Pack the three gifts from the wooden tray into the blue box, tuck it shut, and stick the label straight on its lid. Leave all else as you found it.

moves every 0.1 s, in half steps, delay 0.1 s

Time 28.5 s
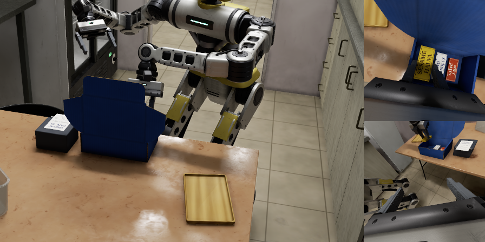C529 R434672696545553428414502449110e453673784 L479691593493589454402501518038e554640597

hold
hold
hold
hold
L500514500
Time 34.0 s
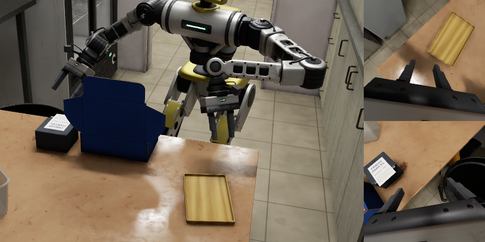C529 R407695643448571452432500573110e425680737 L545690572517589457407500462047e608640593

hold
R502494489503492500460 L492496499502510499497
R504486478506484501460 L482492498503520498500
R506476464510474503460 L479488498503524498500
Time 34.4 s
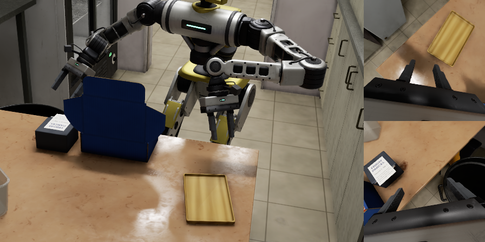C529 R407695642449571451430499571105e425679737 L544690572516589457406500465047e607640593

R510470451512466504460 L477488499505526497500
R512468447515462504465 L472486498505532497497
R512470447515460504500 L466484497507538495497
R511470450514460502500 L464482498507542495497
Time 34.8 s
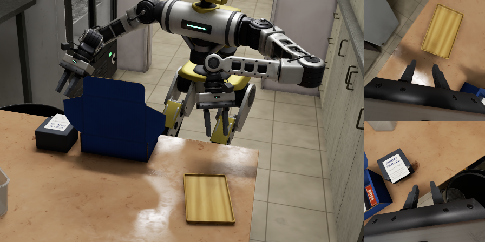C529 R409689633460575447415491552030e419675727 L539687572510590458401504486042e606639592

R512472452514460502500 L464480498507542495497
R514474454513460505500 L466482500505542494497
R513474456513460505500 L464482498505542494497
R513476459514460502500 L464482498507542495497
